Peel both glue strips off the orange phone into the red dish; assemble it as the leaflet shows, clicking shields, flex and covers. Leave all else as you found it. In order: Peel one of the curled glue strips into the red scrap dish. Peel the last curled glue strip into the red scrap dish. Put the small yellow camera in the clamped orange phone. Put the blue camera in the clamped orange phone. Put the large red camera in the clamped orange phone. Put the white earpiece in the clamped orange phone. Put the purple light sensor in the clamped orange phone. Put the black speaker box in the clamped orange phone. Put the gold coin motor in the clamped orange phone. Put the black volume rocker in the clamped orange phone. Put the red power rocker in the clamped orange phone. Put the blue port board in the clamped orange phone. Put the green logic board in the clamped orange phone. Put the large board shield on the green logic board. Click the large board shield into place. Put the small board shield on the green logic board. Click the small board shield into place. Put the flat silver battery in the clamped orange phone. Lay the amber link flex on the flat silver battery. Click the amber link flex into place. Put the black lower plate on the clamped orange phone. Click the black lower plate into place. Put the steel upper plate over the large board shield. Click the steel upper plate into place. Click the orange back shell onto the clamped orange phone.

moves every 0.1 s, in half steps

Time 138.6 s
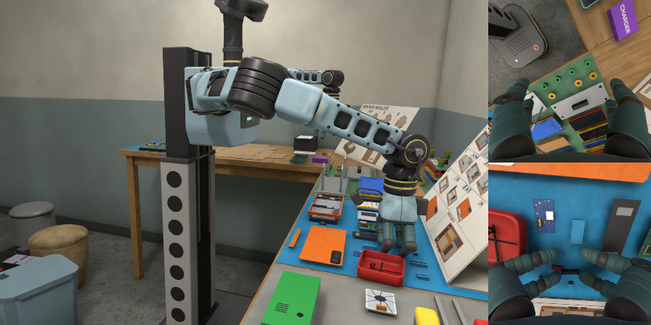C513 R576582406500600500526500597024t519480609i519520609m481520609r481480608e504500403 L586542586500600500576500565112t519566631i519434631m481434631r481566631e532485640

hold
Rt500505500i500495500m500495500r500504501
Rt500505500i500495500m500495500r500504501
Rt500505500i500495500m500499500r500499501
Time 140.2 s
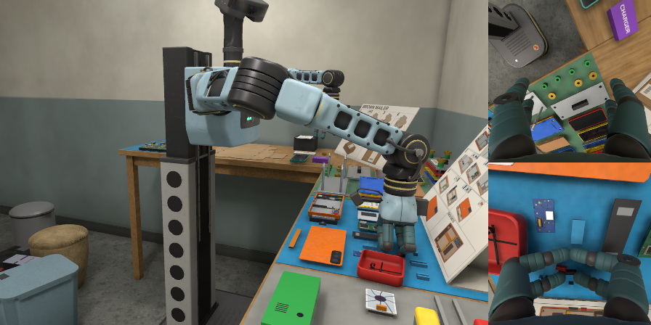C513 R576582406500600500526500597000t519494608i519507608m481513608r481487607e504500403 L586542586500600500576500565112t519566631i519434631m481434631r481566631e532485640

Ri500498499m500499500
R497494503
R495484509r500501500
R487472524500502500500t500502499
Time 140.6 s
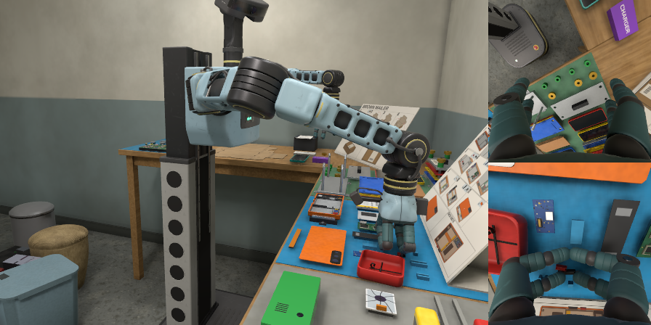C513 R576581407500600500526500597000t519494609i519507609m481512608r481487608e504499403 L586542586500600500576500565112t519566631i519434631m481434631r481566631e532485640

R475462545i500498499
R462460572500504500500
R448460598e470474490
R441466619500504500500e475474493
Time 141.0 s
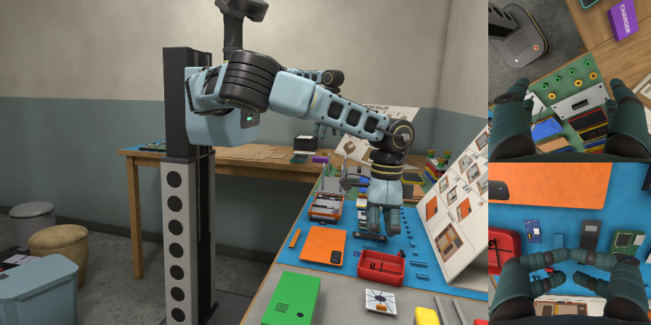C513 R571575416500600499528500596000t519494609i519507609m481512608r481488607e500496401 L586542586500600500576500565112t519566631i519434631m481434631r481566631e532485640

R433474631500504500500e484474498
R427484638502506501500
R426492642
R425498639501506502500
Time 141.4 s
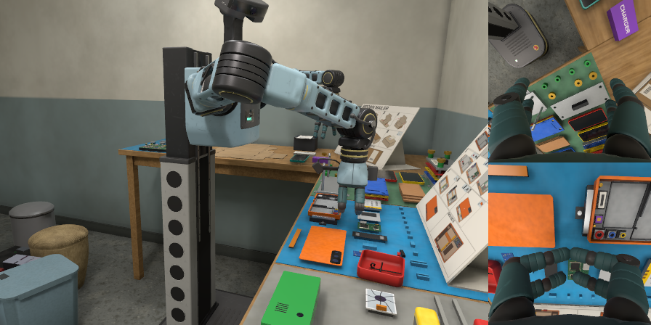C513 R562572434501600499530501595000t519494609i519507609m481512608r481488607e497493401 L586542586500600500576500565112t519566631i519434631m481434631r481566631e532485640

R428502634t500501499
R433506625501504502500
R440506612
R449506596502504501500e546494523
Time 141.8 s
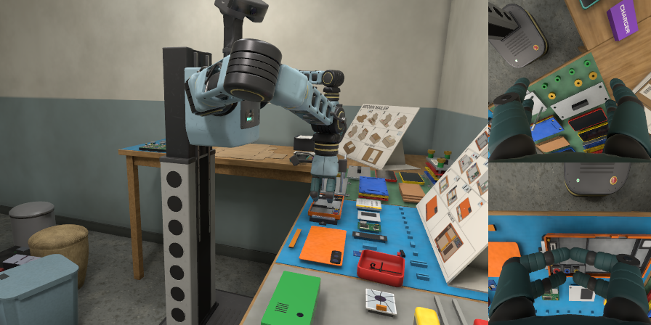C513 R550573457500600499532501595000t519494609i519507609m481512608r481488607e503492403 L586542586500600500576500565112t519566631i519434631m481434631r481566631e532485640

R457506582e544494522
R466508563e536496518
R475510545e527500514
R482510528
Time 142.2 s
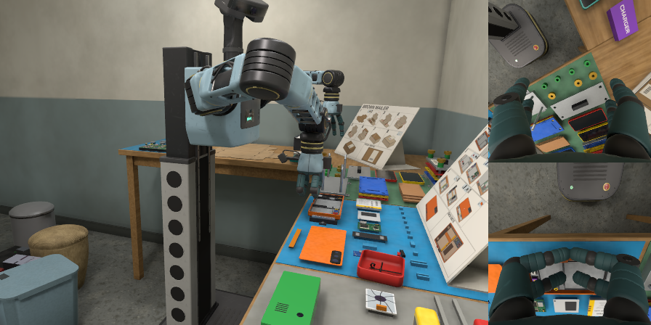C513 R544574469500600499533501594000t519494609i519507609m481512608r481488607e509491407 L586542586500600500576500565112t519566631i519434631m481434631r481566631e532485640

Ri500499499
Rt500501499
hold
hold
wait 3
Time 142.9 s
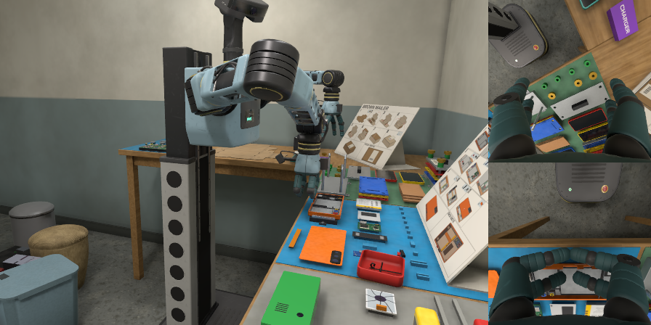C513 R543575471500600499533501594000t519494608i519507609m481512608r481488607e511492408 L586542586500600500576500565112t519566631i519434631m481434631r481566631e532485640

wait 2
R506498485
R515496467t500497500i500502499m500501500r500499500
R528494437t500490501i500508500m500505501r500495501
R539494411t500486501i500512501m500508502r500493502
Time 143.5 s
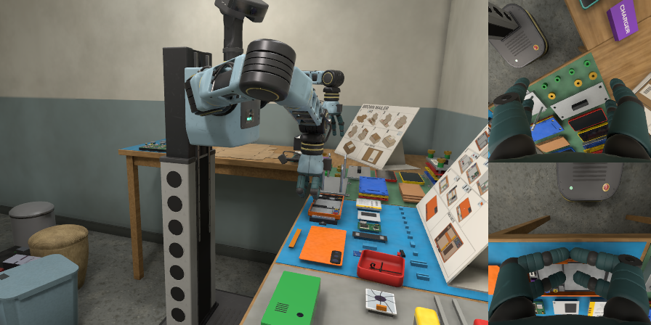C513 R545574467500600499533501594003t519490609i519510608m481513608r481486608e508492406 L586542586500600500576500565112t519566631i519434631m481434631r481566631e532485640

R552494384500498500500i500511501m500507501
R562496364r500496501e447506475
R570498351i500503500e454506479
R571502345501498498500e470506488
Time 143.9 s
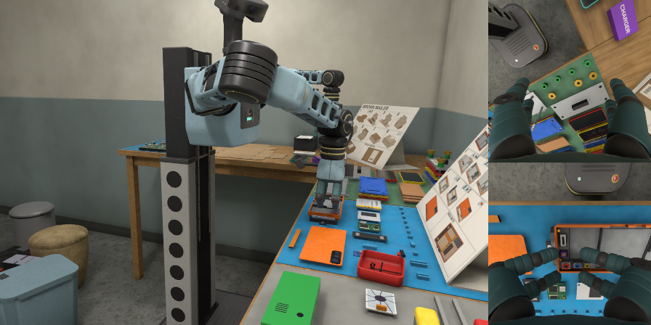C513 R555574447499600500533500595024t519480610i519520609m481520609r481481609e499493401 L586542586500600500576500565112t519566631i519434631m481434631r481566631e532485640

R571506345
R570508349
R564508362498498499500
R558508377
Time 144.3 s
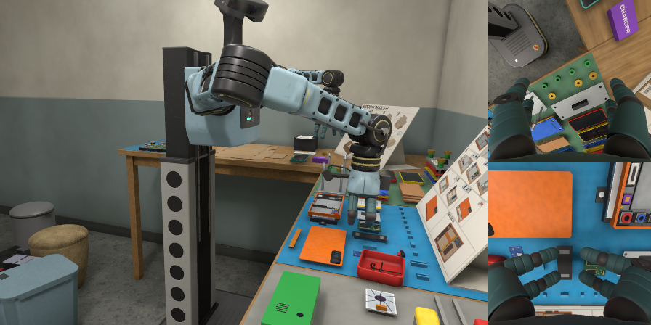C513 R566575423499600501532499595025t519479610i519520609m481520609r481480609e497495401 L586542586500600500576500565112t519566631i519434631m481434631r481566631e532485640

R549508397
R540508414499498498500
R528512437
R520512458
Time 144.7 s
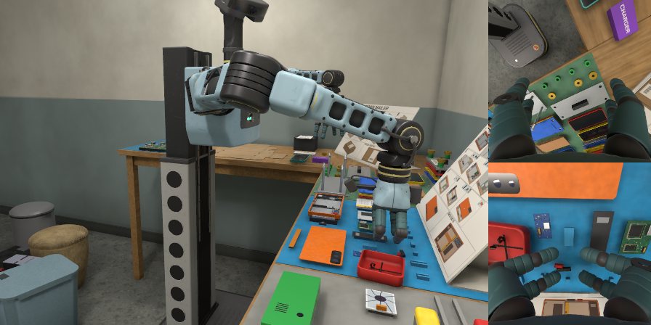C513 R574576408499600501531499595025t519479610i519520609m481520609r481480609e501497402 L586542586500600500576500565112t519566631i519434631m481434631r481566631e532485640

R510510478
hold
hold
R498500499498500499500
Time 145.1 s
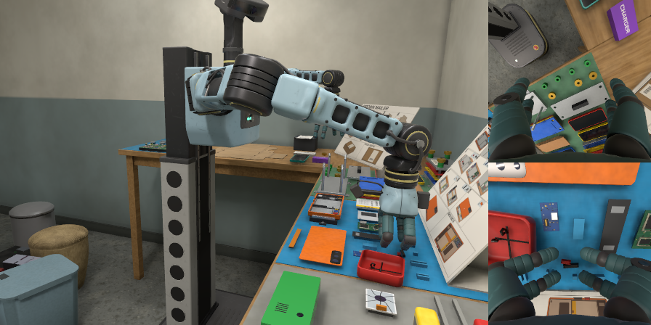C513 R575578405500600501531499595025t519479610i519520609m481520609r481480609e502498402 L586542586500600500576500565112t519566631i519434631m481434631r481566631e532485640

hold
hold
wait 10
R500508500500494500500
R502516501500488500500
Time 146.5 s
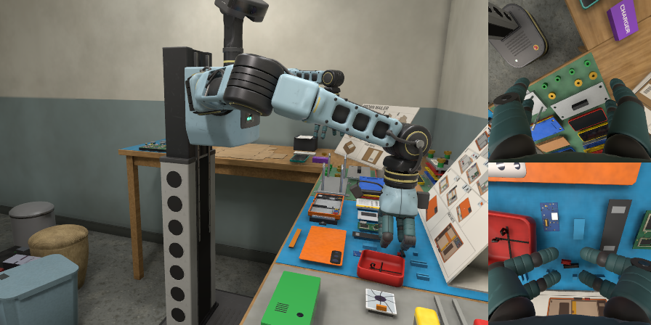C513 R575578405500600500530500595025t519479610i519520609m481520609r481480609e502498402 L586542586500600500576500565112t519566631i519434631m481434631r481566631e532485640

R502520501500488500500
R499520502
R498514501
R498508501e503496503
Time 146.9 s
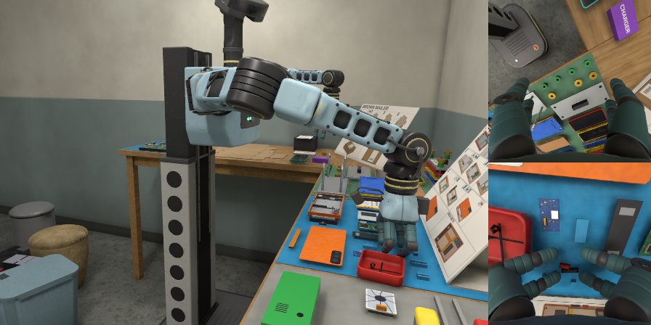C513 R576581405500600500525500597025t519479610i519520609m481520609r481480609e503500403 L586542586500600500576500565112t519566631i519434631m481434631r481566631e532485640

hold
hold
hold
Rt500506500i500495500m500495500r500505500
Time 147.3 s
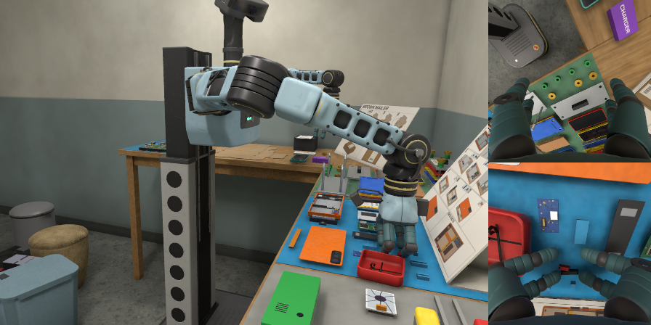C513 R575582405500600500525500597025t519479610i519520609m481520609r481480609e504499403 L586542586500600500576500565112t519566631i519434631m481434631r481566631e532485640

hold
Rt500506500i500495500m500495500r500505500
Rt500506500i500495500m500495500r500505500
Rt500505500i500495500m500497500r500503500
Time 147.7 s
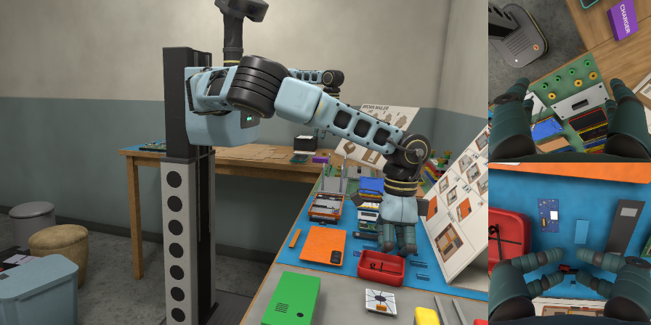C513 R576582405500600500525500597012t519487610i519515609m481516610r481485610e504499403 L586542586500600500576500565112t519566631i519434631m481434631r481566631e532485640

R498500499t500506499i500495499m500500499r500500499
Rt500506500i500495500
Rt500505500i500495500
Ri500495500
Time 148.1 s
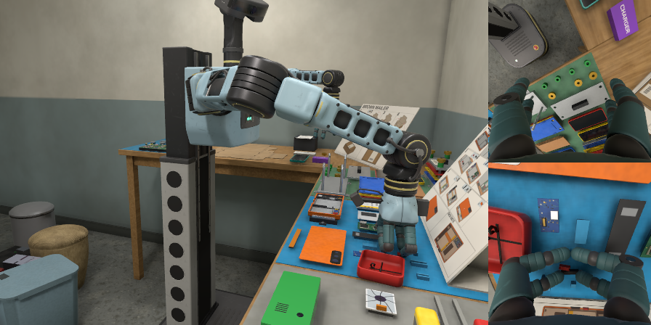C513 R576582405500600500525500597000t519494609i519509609m481516609r481484609e504499403 L586542586500600500576500565112t519566631i519434631m481434631r481566631e532485640

Rt500501500i500497500
Rt500502498i500498498m500497498r500503498
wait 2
R498484501
R496470505
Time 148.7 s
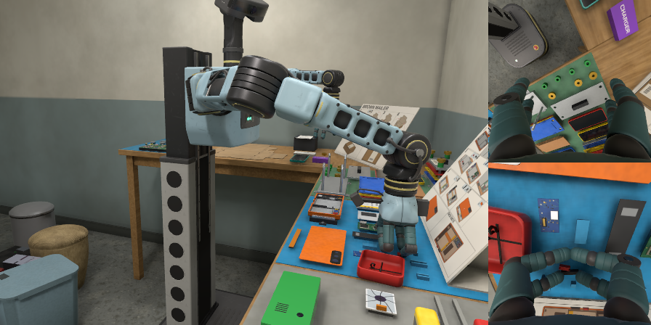C513 R575581405500600500525500597000t519495609i519508609m481516609r481484609e504499403 L586542586500600500576500565112t519566631i519434631m481434631r481566631e532485640

R487456524
R474454549500502500500
R457462584500504500500
R444472613500506500500
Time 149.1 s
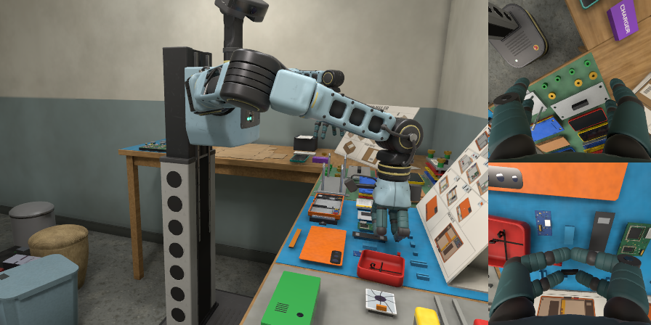C513 R573575411500600500526500597000t519495609i519508609m481516609r481484609e500496402 L586542586500600500576500565112t519566631i519434631m481434631r481566631e532485640

R435484632500506500500e477482494
R430492643500506500500e486486496
R427498646502506501500e499486502
R427500648502506501500e511486505
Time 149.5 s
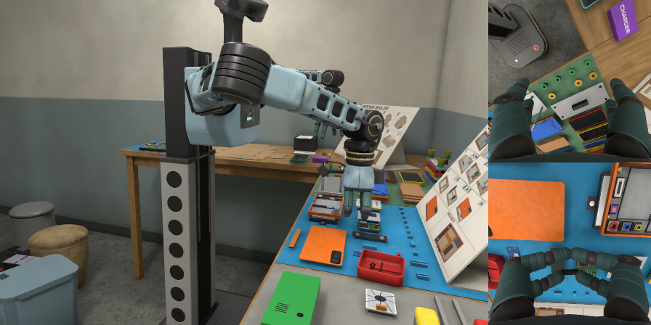C513 R562573433501600499529501596000t519495609i519508609m481516609r481484609e497494401 L586542586500600500576500565112t519566631i519434631m481434631r481566631e532485640

R428500644t500501499
R429500638501506502500
R437500626
R443502611504506501500i500499499
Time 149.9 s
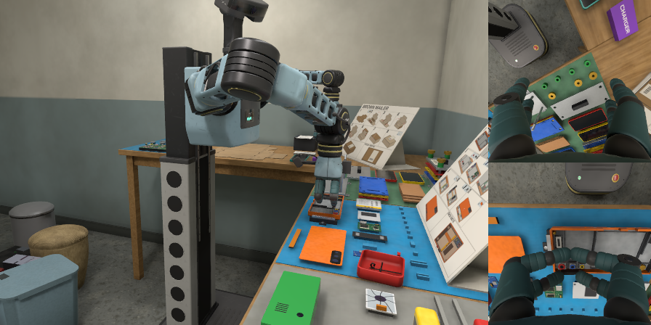C513 R553573452501600499532501595000t519495609i519508609m481516609r481484609e502492403 L586542586500600500576500565112t519566631i519434631m481434631r481566631e532485640

R451502595504504501500
R458504578
R470508558
R479510540
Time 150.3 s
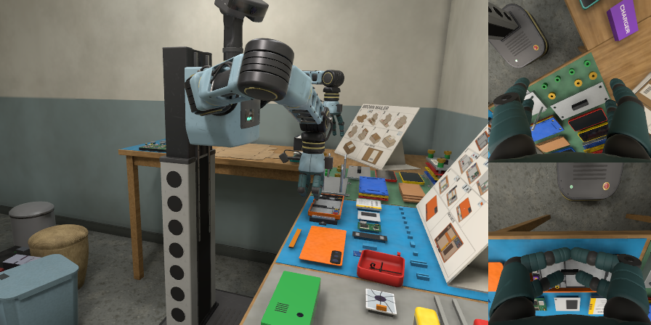C513 R545573468500600499534500594000t519495609i519508609m481516609r481484609e509492406 L586542586500600500576500565112t519566631i519434631m481434631r481566631e532485640

R487508524
Re507496504
hold
hold
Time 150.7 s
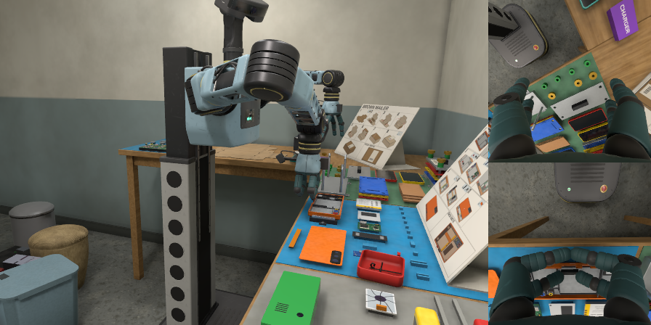C513 R543574471500600500534500594000t519495609i519508609m481516609r481484609e511492408 L586542586500600500576500565112t519566631i519434631m481434631r481566631e532485640

hold
hold
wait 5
R497504497500502500500
R497508497
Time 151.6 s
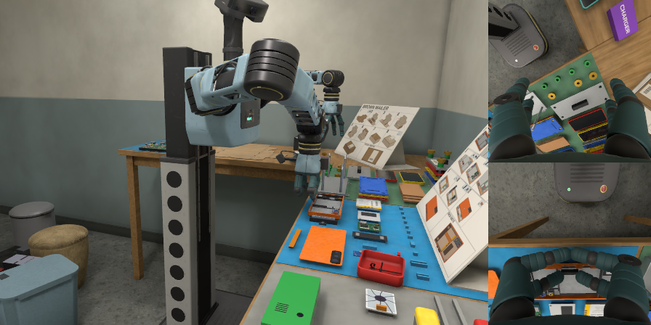C513 R543575471500600500534500594000t519495609i519508609m481516609r481484609e511492408 L586542586500600500576500565112t519566631i519434631m481434631r481566631e532485640

R497512497
R497514497
hold
hold
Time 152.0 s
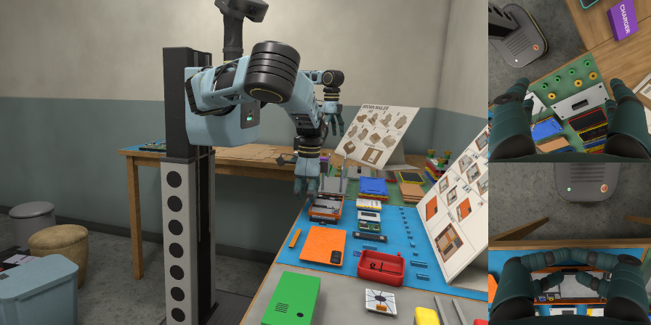C513 R543577471500600500534500594000t519495609i519508609m481516609r481485609e511493408 L586542586500600500576500565112t519566631i519434631m481434631r481566631e532485640

R498502499t500497500i500502500m500498499r500502499
Rt500490501i500507501m500501500r500499500
Rt500487500i500510500m500503500r500497500
Ri500509500m500504500r500496500
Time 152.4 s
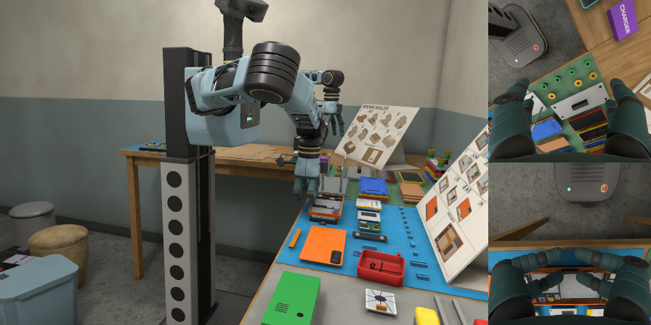C513 R543577471500600500534500594015t519484609i519515609m481517609r481483609e511493408 L586542586500600500576500565112t519566631i519434631m481434631r481566631e532485640

Rm500503500
Rt500498500
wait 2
R498496499
R498492499
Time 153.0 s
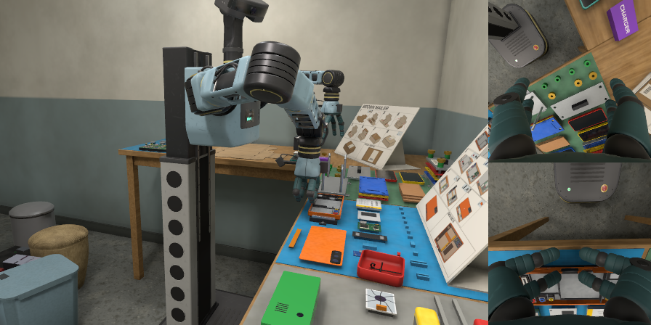C513 R543577471500600500534500594022t519481609i519519609m481519609r481481609e511493408 L586542586500600500576500565112t519566631i519434631m481434631r481566631e532485640

R498486499
R498482499
R498480499
R498482499
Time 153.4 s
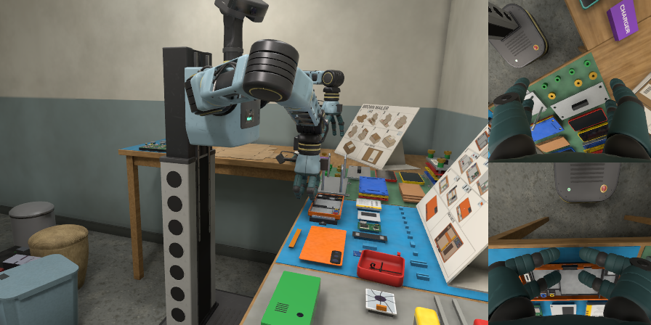C513 R543574471500600500534500594022t519481609i519519609m481519609r481481609e510492407 L586542586500600500576500565112t519566631i519434631m481434631r481566631e532485640

hold
hold
hold
hold
R504494486t500501500i500499500m500499500r500501500
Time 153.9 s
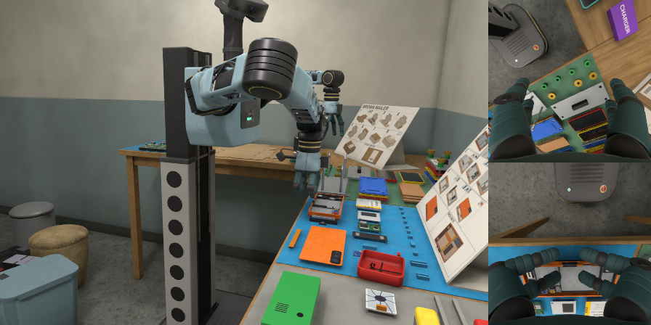C513 R543573471500600500534500594022t519481609i519519609m481519609r481481609e510491407 L586542586500600500576500565112t519566631i519434631m481434631r481566631e532485640

R510490470t500502499i500496498m500496498r500504498
R525490440498502499500t500501500i500499500m500499500r500501500
R536496414498504499500t500502499i500497499m500497499r500503499
R550502385498508499500t500500501i500499500m500500501r500500501e442506470
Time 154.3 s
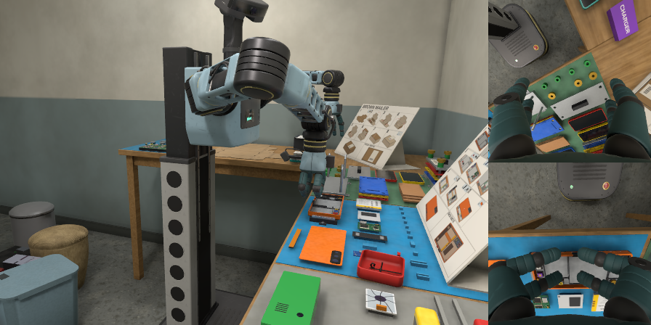C513 R547572463500600500535500594018t519483608i519517608m481517608r481483608e505491404 L586542586500600500576500565112t519566631i519434631m481434631r481566631e532485640

R558506362500508500500t500502499i500497499m500497499r500503499e445508475
R564508348500510500500t500501500i500499500m500499500r500501500e450508478
R568510342499510498500t500502499i500497499m500497499r500503499
R566510342499510498500t500500501i500500501m500499500r500501500
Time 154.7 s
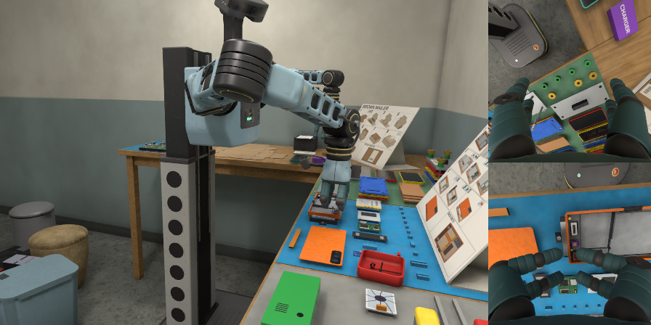C513 R557573441500600501540500592015t519484608i519515608m481515608r481485608e497493401 L586542586500600500576500565112t519566631i519434631m481434631r481566631e532485640

R565512346498508499500t500502499i500497499m500497499r500503499
R560510357498508499500t500500501i500501501m500501501r500499501
R553510374498508499500
R546508392
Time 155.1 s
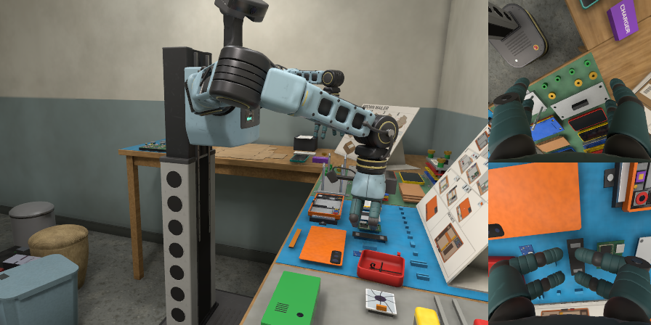C513 R567575418499600501544499590014t519485609i519514608m481515608r481485608e497496400 L586542586500600500576500565112t519566631i519434631m481434631r481566631e532485640

R538508413497506497500i500501501m500501501r500499501e525504509
R528512437
R518512457
R511510476
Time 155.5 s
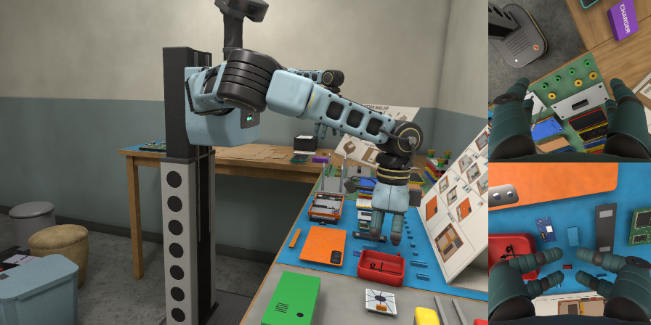C513 R572577406500600500546500589015t519484609i519515609m481515609r481485609e500497401 L586542586500600500576500565112t519566631i519434631m481434631r481566631e532485640

R505504489498500499500
hold
R498500499
hold
hold
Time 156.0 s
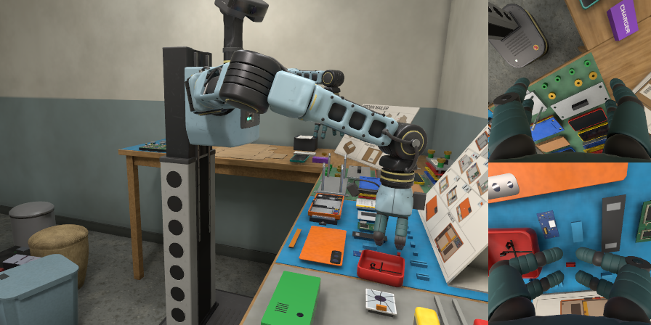C513 R573578405500600499546500589015t519484609i519515609m481515609r481484609e501497402 L586542586500600500576500565112t519566631i519434631m481434631r481566631e532485640

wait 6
R499508502
R499516502502498501500
R499522504
R499522502
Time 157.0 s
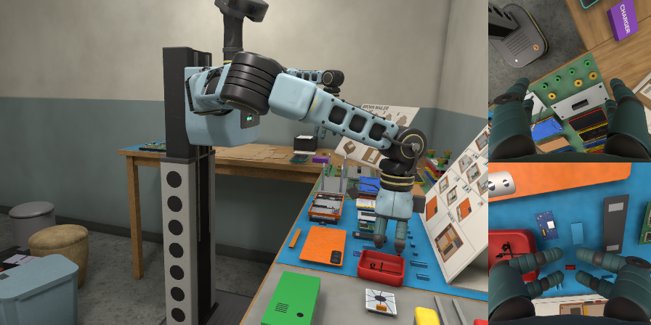C513 R573580405500600500546500589015t519484609i519515609m481515609r481484609e501498402 L586542586500600500576500565112t519566631i519434631m481434631r481566631e532485640

R499516502
hold
hold
hold
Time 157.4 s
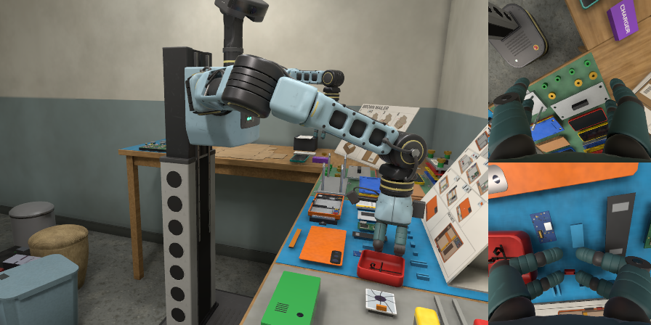C513 R573582405500600500545500589015t519484609i519515609m481515609r481484609e502499402 L586542586500600500576500565112t519566631i519434631m481434631r481566631e532485640

Rt500505500i500495500m500495500r500505500
hold
Rt500505500i500495500m500495500r500505500
Rt500505500i500495500m500495500r500505500
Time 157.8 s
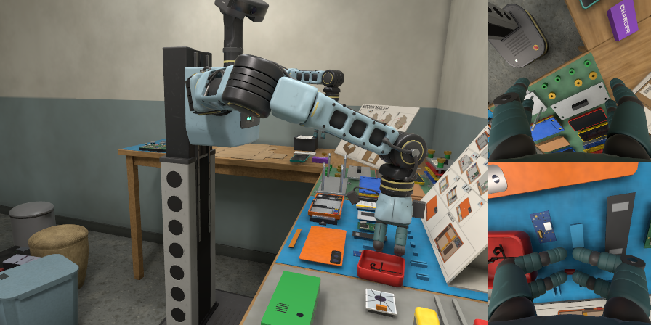C513 R574582405500600500545500589005t519490609i519511609m481511609r481489609e502499402 L586542586500600500576500565112t519566631i519434631m481434631r481566631e532485640

Rt500505500i500495500m500497500r500503500
Rt500505500i500495500m500500499r500500499
Rt500500499i500499498m500498498r500502498
Rt500500499i500497497m500495497r500505497
Ri500498498m500496498r500504498
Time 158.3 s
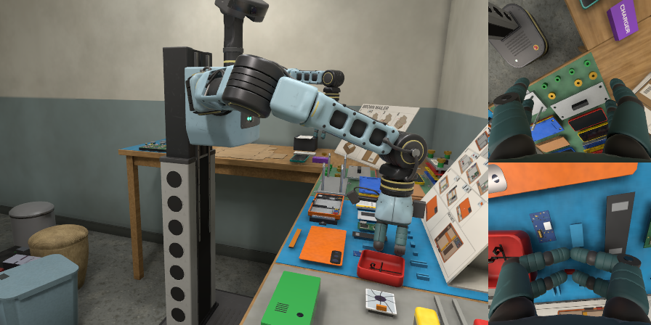C513 R574582405500600500545500589000t519493608i519508609m481511610r481489610e502499402 L586542586500600500576500565112t519566631i519434631m481434631r481566631e532485640

Rt500501499i500497497m500494497r500505497
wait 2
R494490509
R488482520t500499500i500499499m500496498r500504498
R479474546500498500500
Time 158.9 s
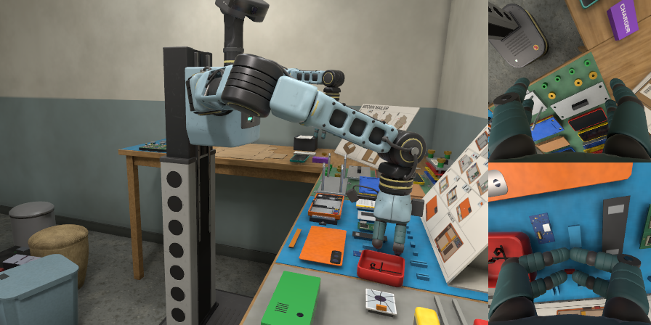C513 R573581406500600500545500589000t519493608i519507608m481511610r481489610e501498402 L586542586500600500576500565112t519566631i519434631m481434631r481566631e532485640

R470470573
R462472602500494500500t500502499i500497498m500495496r500506496
R454474624500494500500t500502499e488476499
R448474639500492500500
